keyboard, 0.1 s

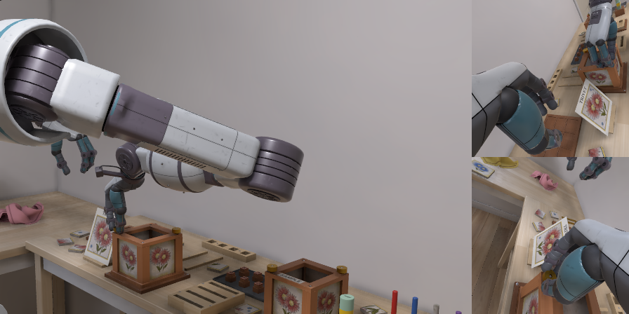R -318 500 1628, -1 100 2, -44 -2 90, 12, tips 21 42 153, 34 74 155, 9 75 155. L -492 387 1857, 17 99 -1, -98 17 8, 36, tips 22 -30 153, 34 -87 155, 9 -86 154. Base. Camera 652, 0 18 98, 100 -2 0

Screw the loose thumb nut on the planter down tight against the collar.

R> f1 w1 x12 thumb -2 -7 3 index 1 5 2 middle 0 3 1
